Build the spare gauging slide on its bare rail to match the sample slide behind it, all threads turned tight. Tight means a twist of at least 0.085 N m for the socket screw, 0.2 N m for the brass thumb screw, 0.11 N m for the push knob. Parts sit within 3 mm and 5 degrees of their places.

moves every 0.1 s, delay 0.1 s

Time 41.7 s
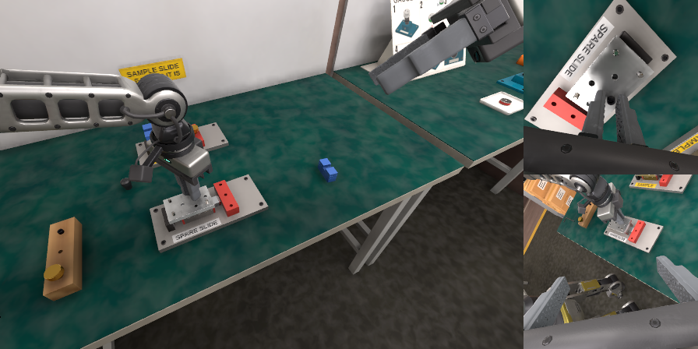C547 R533534320426567499532536587110e613542279 L463602332500600500414500551014e406526292

L500500500500447500500
L500500500500447500500e500497500
L500500500500447500500
L500500500500447500500
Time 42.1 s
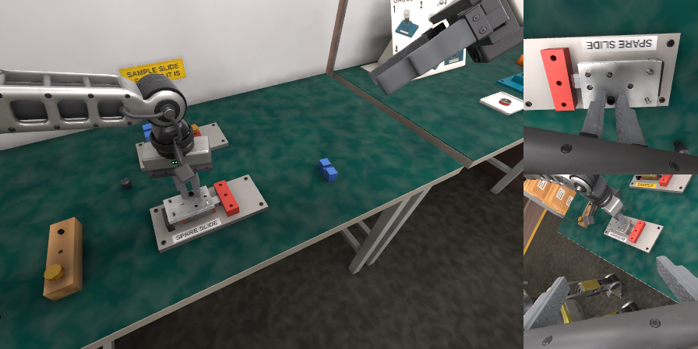C547 R533535320426567499532536587110e614543279 L463603332500600500407500463014e406526292

L500500500500447500500
L500499500500447500500e499496499
L500500500500447500500
L500500500500447500500
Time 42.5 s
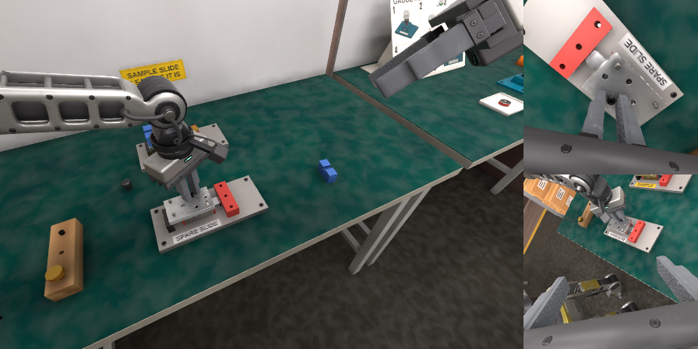C547 R533535320426567499532536587110e614543279 L463602332500600500455500411014e406526292

L499500499500446500500
L500500499500446500500e499496499
L500500500500447500500
L500500500500447500500
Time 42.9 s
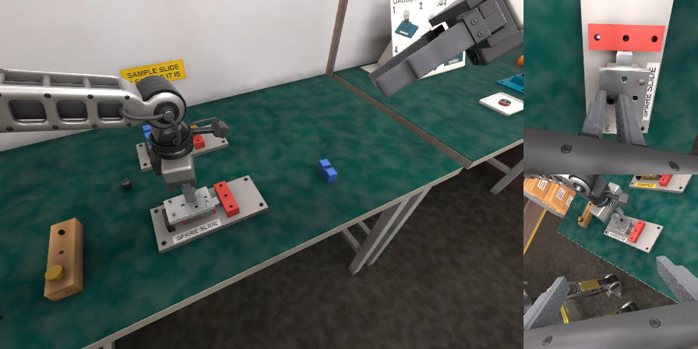C547 R533535320426567499532536587110e614543279 L463602332500600500544500410014e407525292

L500500500500447500500
L500500500500447500500
L501500500500447500500e501495500
L501500500500447500500
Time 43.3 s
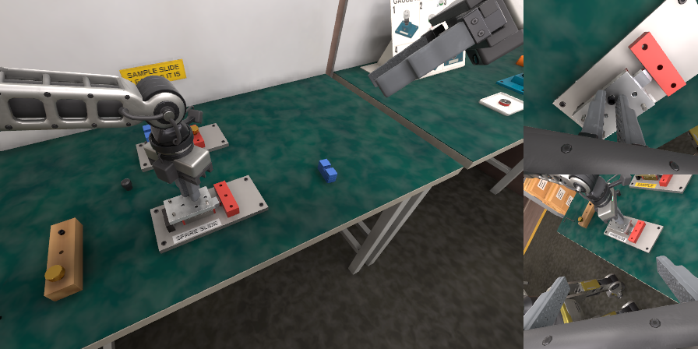C547 R533535320426567499532536587110e614543279 L463602332500600500596500470014e407524292

L500500500500447500500
L500500500500447500500
L500500500500447500500
L500500501500447500500e503494501
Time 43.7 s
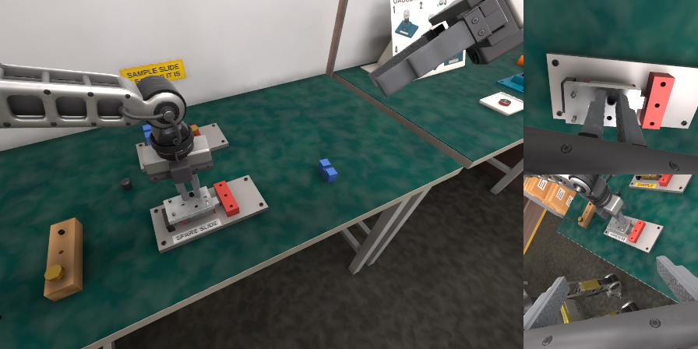C547 R533534320426567499532536587110e614543279 L463602332500600500587500549014e407523292

L500500501500446500500
L500500500500446500500
L500500500500447500500
L500500500500447500500
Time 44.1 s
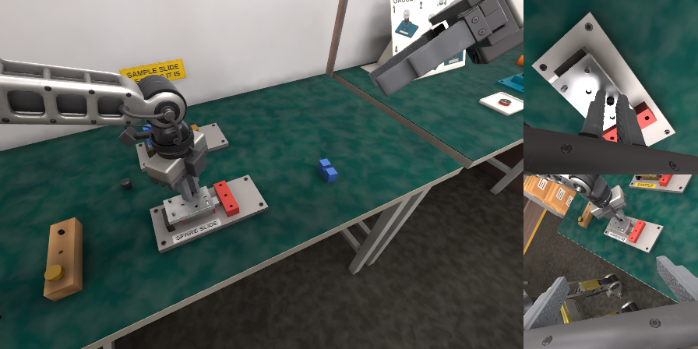C547 R533534320426567499532536587110e614543279 L463602332500600501523499597014e408521292

L500500500500459500485
L500500500500481500500
hold
hold
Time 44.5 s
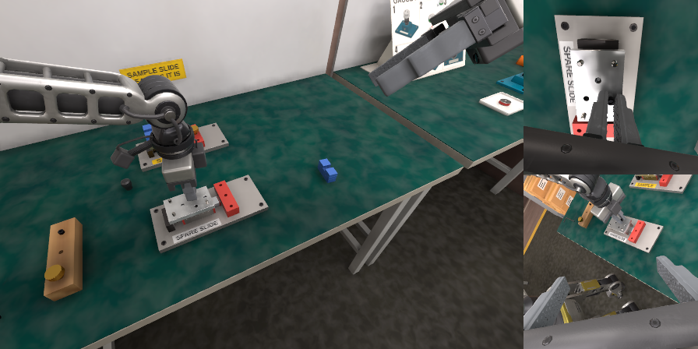C547 R533534320426567499532536587110e614543279 L463602332500600501476499597009e408521293

L500500500499513500500
L500500500499537500500
L500500500500552500500
L500500500500556500500e498501499
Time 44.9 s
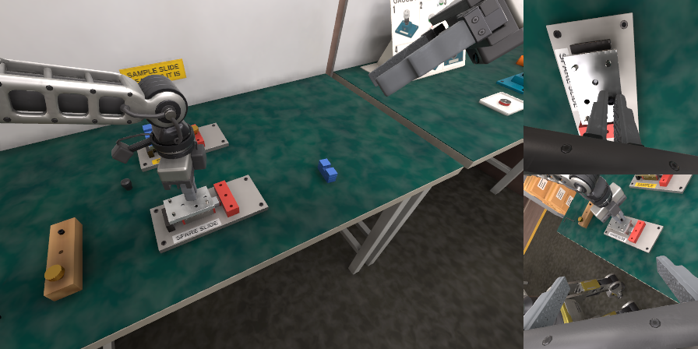C547 R533534320426567499532536587110e614543279 L463602332500600500513500599009e408522292

L500500500500557500500
L500500500500558500500
L500500500500558500500
L500500500500557500500
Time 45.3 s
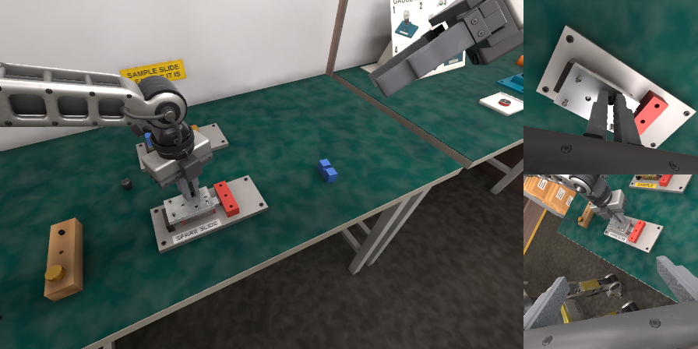C547 R533535320426567499532536587110e614543279 L463602332500600500584500553009e407524292

L500500500500557500500e500500500
L500500500500557500500
L500500500500557500500
L500500500500558500500
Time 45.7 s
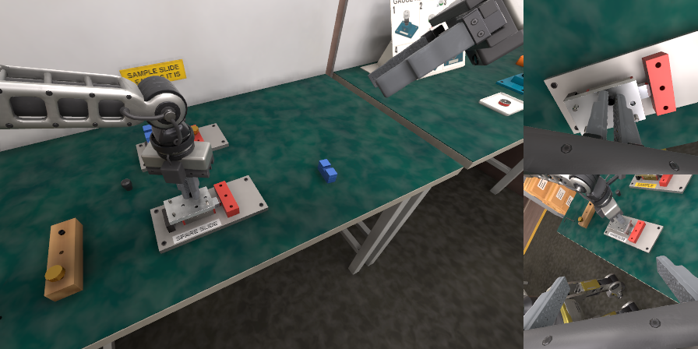C547 R533535320426567499532536587110e614543279 L463603332500600500598500480009e407524292

L500500500500558500500
L500500500500557500500
L500500500500557500500e500500500
L500500500500557500500
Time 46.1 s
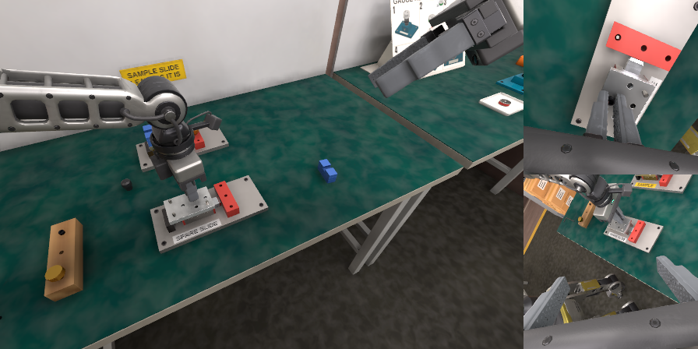C547 R533535320426567499532536587110e614543279 L463603332500600500536500407009e407526292

L500500500500557500500
L500500500500558500500
L500500500500558500500e499499499
L500500500500557500500
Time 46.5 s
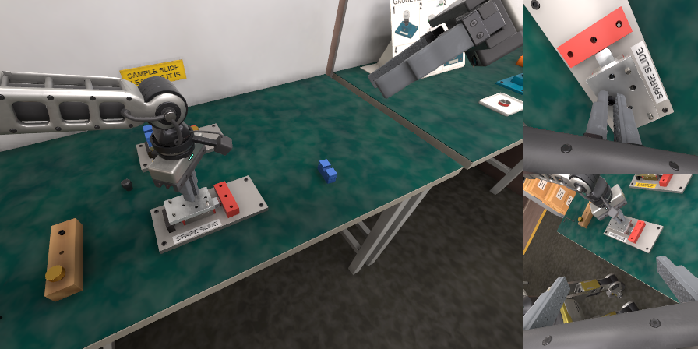C547 R533535320426567499532536587110e614543279 L463603332500600500461500408009e406527292

L500500500500557500500
L500500500500557500500
L500500500500557500500
L500500500500558500500e500499500
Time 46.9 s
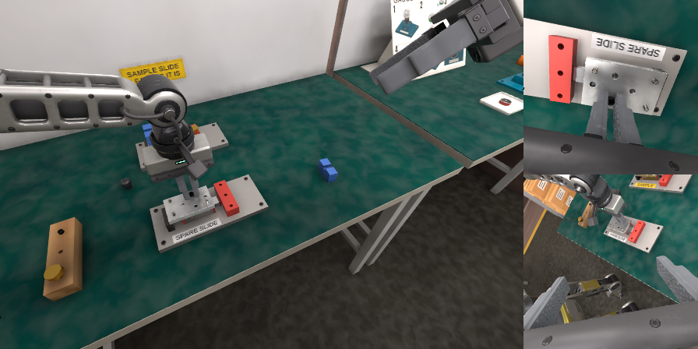C547 R533534320426567500532536587110e614542279 L463602332500600500402500482009e406527292

L500500500500558500500
L500500500500557500500
L500500500500544500500
L500500500500521500500
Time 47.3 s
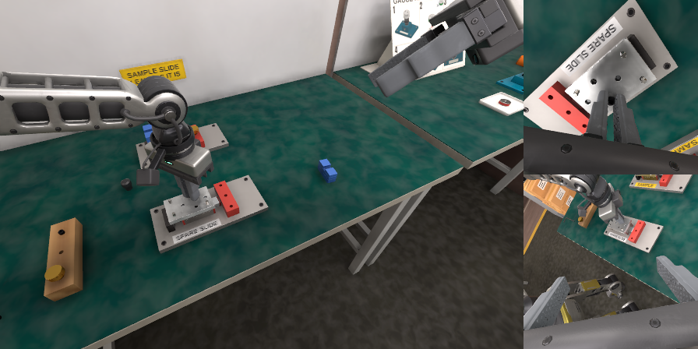C547 R533535320426567499532536587110e614543279 L463602332500600500422500563009e406527292

hold
hold
L500500500500500500510
L500500500500500500506
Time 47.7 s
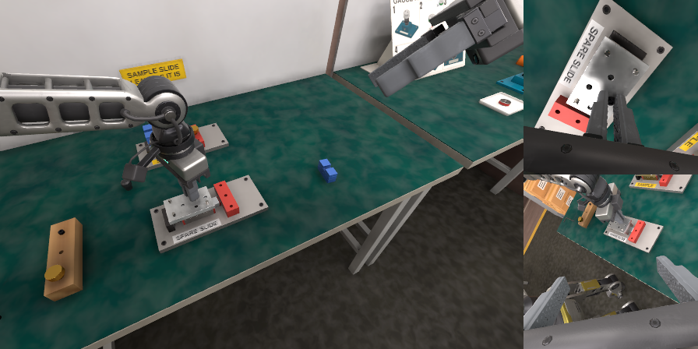C547 R533534320426567499532536587110e614543279 L463602332500600500429500570009e406527292

hold
hold
L500500500500496500500
L500500500500477500500
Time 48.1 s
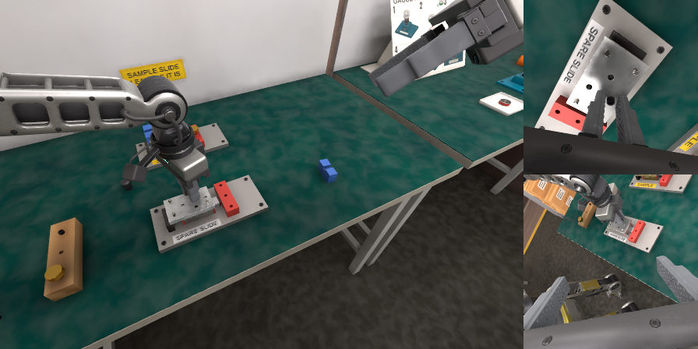C547 R533534320426567499532536587110e614543279 L463602332500600500428500570015e406527292

L500500500500457500500e499497499
L500500500500449500500
L500500500500447500500
L500500500500447500500
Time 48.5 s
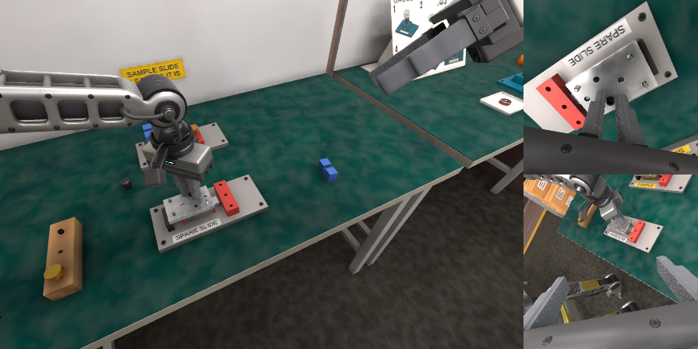C547 R533534320426567500532536587110e613542279 L463602332500600500403500523015e406526292

L500500500500447500500e500498500
L500500500500446500500
L500500500500447500500
L500500500500447500500e499497499
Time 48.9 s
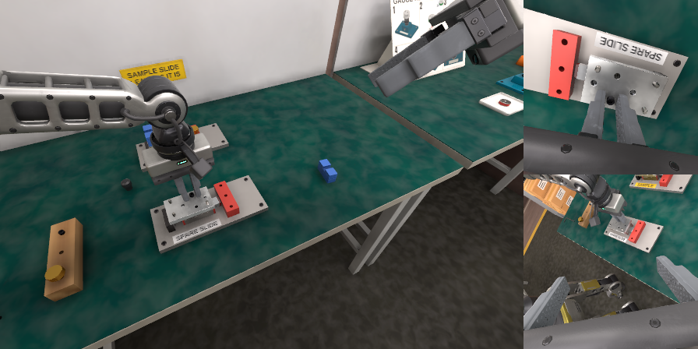C547 R533535320426567499532536587110e614543279 L463603332500600500417500444015e406526292

L500500500501447500500
L500500500500447500500
L500500500500447500500
L500500500500447500500e502496501
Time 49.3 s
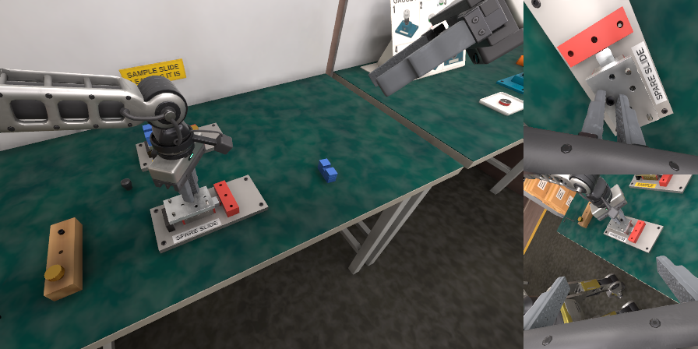C547 R533534320426567499532536587110e614543279 L463602332500600500483500401015e406526292

L500500500500447500500
L500499500500446500500
L500500500500446500500
L500500500500447500500
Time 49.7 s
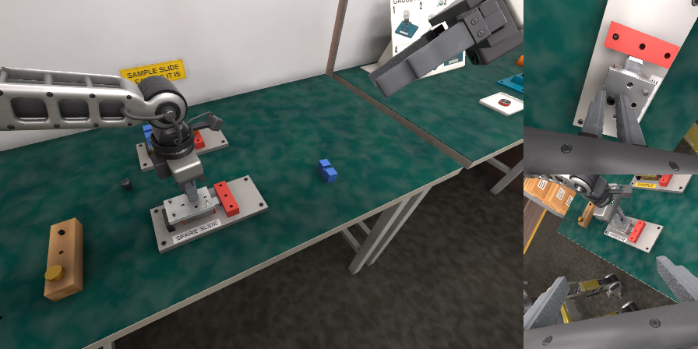C547 R533535320426567499532536587110e614543279 L463603332500600500561500421015e407525292

L500500500501447500500
L500500500500447500500e501495500
L500500500500447500500
L500499500500447500500
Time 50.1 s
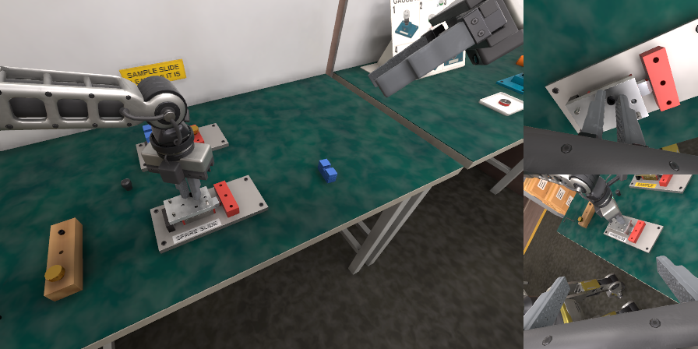C547 R533534320426567500532536587110e614543279 L463602332500600500600500490015e407524292

L500499500500447500500
L500500500500447500500
L500500500500447500500
L500500500500447500500e501495500
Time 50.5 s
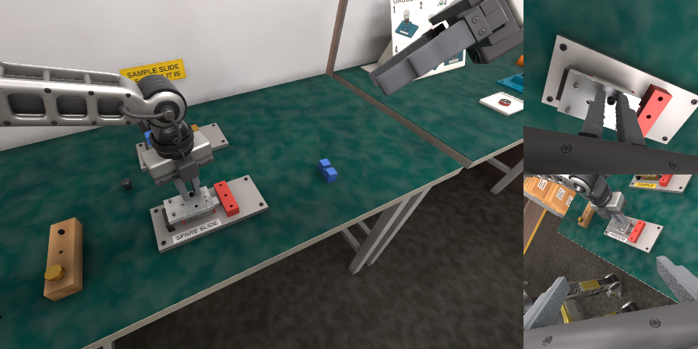C547 R533534320426567500532536587110e614542279 L463602332500600500575500566015e407523292

L500500500500447500500
L501500500500447500500
L500500500500450500485
L499500500500469500500
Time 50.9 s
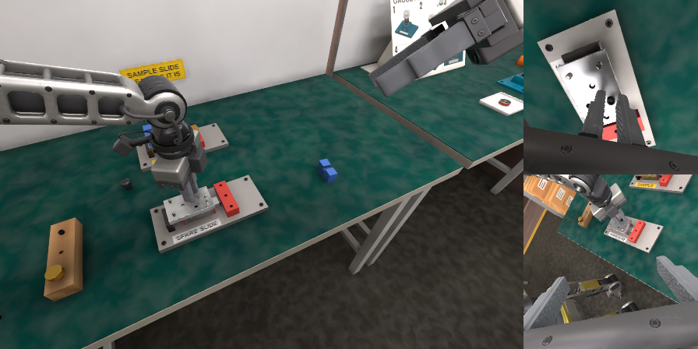C547 R533534320426567499532536587110e614543279 L463602332500600500494500600013e408521293

hold
hold
L500500500500504500500
L500500500500524500500
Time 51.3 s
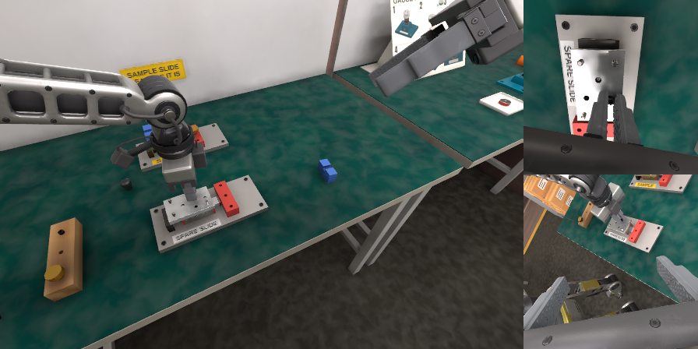C547 R533534320426567499532536587110e614543279 L463602332500600500477500597008e408521292

L500500500500546500500
L500500500500556500500e500500500
L500500500500557500500
L500500500500557500500
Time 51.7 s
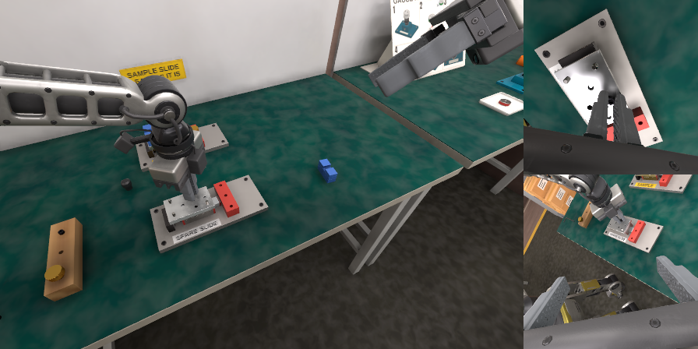C547 R533534320426567499532536587110e614543279 L463602332500600500534500594008e408522292

L500500500500557500500
L500500500500557500500
L500500500500558500500
L500500500500558500500
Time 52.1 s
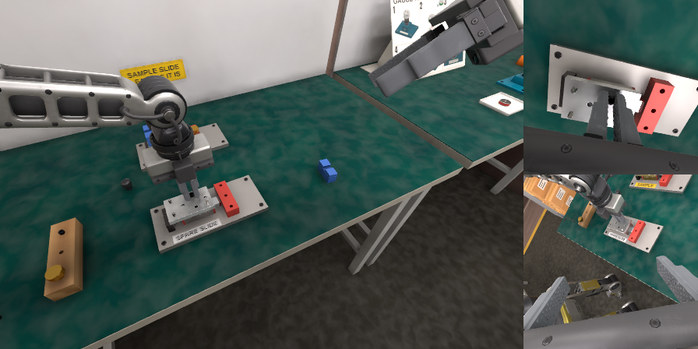C547 R533535320426567499532536587110e614543279 L463602332500600500597500523008e407524292

L500500500501557500500e500499500
L500500500501557500500
L500500500500557500500
L500500500500557500500
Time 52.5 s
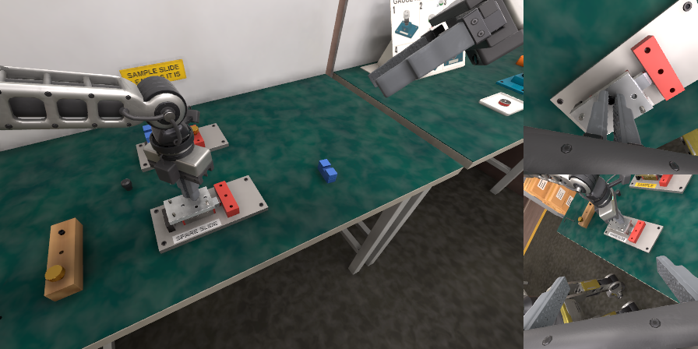C547 R533535320426567499532536587110e614543279 L463603332500600500586500449008e407524292

L500500500500558500500
L500500500500558500500
L500500500500557500500e502499501
L500500500500557500500
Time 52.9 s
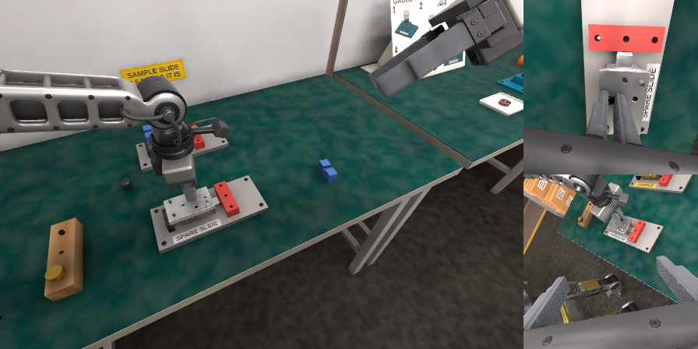C547 R533535320426567499532536587110e614543279 L463603332500600500514500401008e406526292

L500500500500557500500
L500500500500557500500
L500500500500558500500
L500500500500558500500e500499500
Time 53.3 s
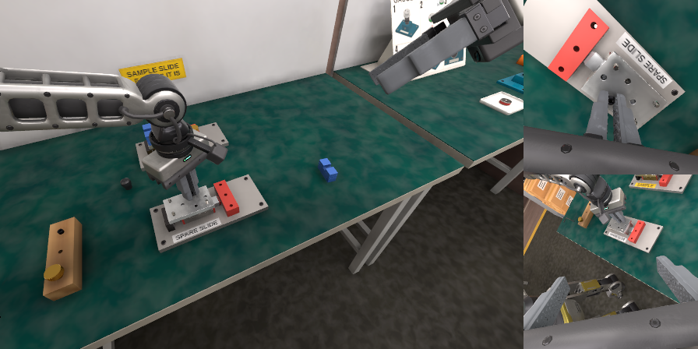C547 R533534320426567500532536587110e613542279 L463602332500600500433500426008e406526292

L500500500500557500500
L500500500500557500500
L500500500500557500500
L500500500500557500500
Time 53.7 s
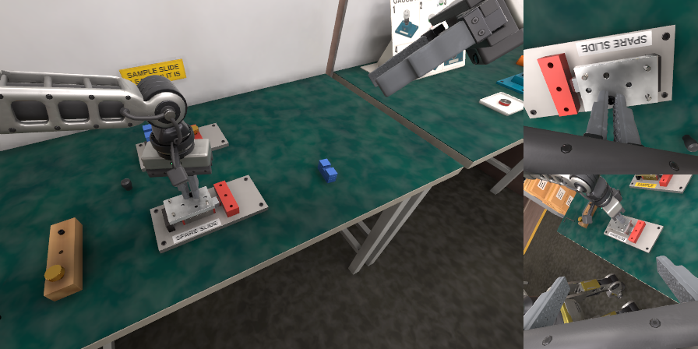C547 R533534320426567499532536587110e614543279 L463602332500600500400500505008e406527292

L500500500500554500500
L500500500500533500500
L500500500500511500500e500498500
hold
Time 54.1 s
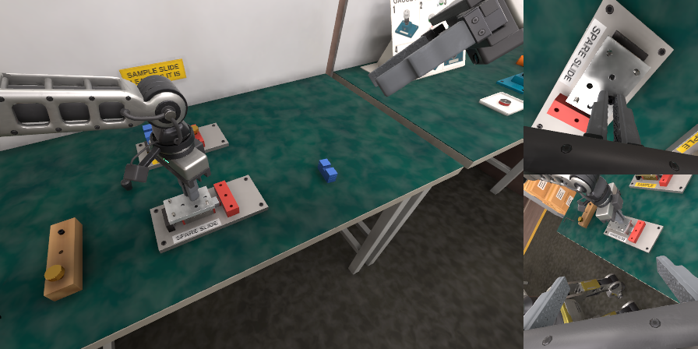C547 R533534320426567499532536587110e614542279 L463602332500600500429500570008e406527292

hold
L500500500500500500510
L500500500500500500506
hold
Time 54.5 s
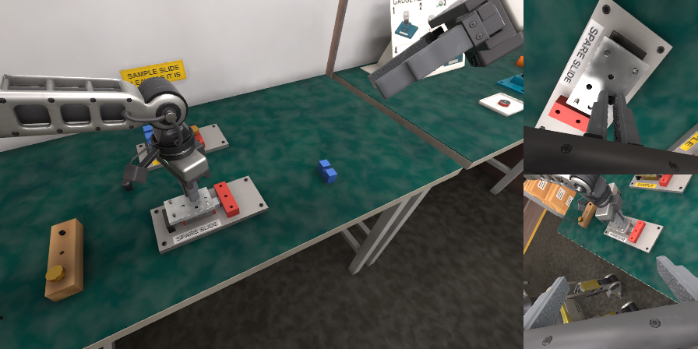C547 R533535320426567499532536587110e614543279 L463603332500600500429500571010e406528292

hold
L500500500500496500500
L500500500500477500500
L500500500500457500500
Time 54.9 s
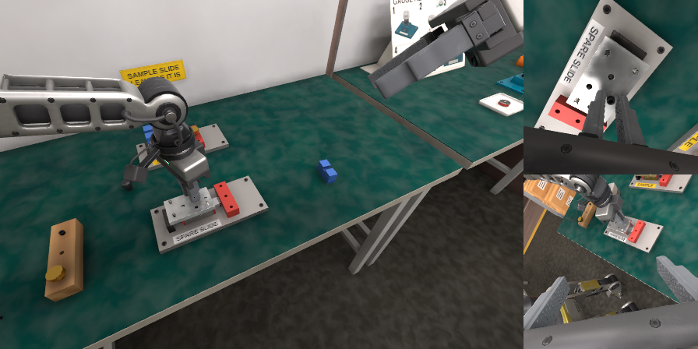C547 R533535320426567499532536587110e614543279 L463603332500600500428500569014e406528292

L500500500500448500500e499497499
L500500500500447500500
L500500500500447500500
L500500500500447500500
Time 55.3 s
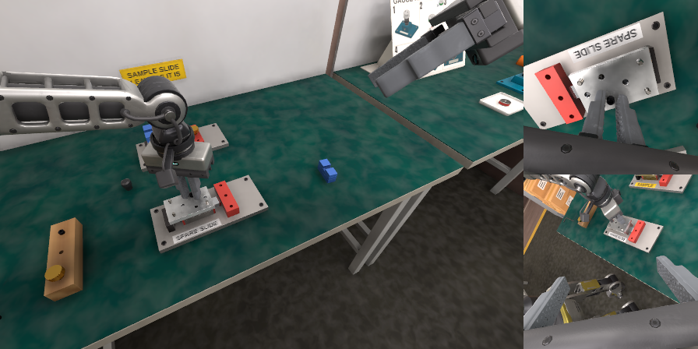C547 R533534320426567499532536587110e614543279 L463602332500600500400500493014e406527292

L500500500500447500500e499497499
L500500500500447500500
L500500500500447500500
L500500500500446500500
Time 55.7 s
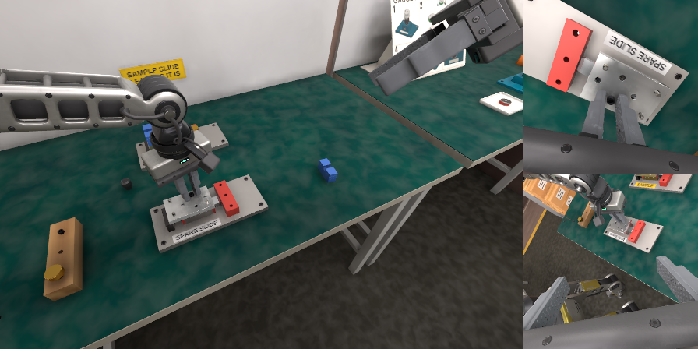C547 R533534320426567499532536587110e614542279 L463602332500600500429500429014e406526292

L500500500500446500500
L500500500500447500500e502496501
L500500500500447500500
L500500500501447500500
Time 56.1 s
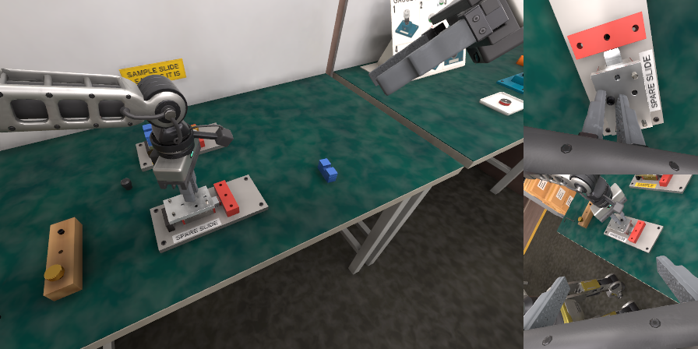C547 R533534320426567499532536587110e614542279 L463602332500600500514500401014e407525292

L500500500501447500500
L500500500500447500500
L500500500500447500500e502497501
L500500500500447500500
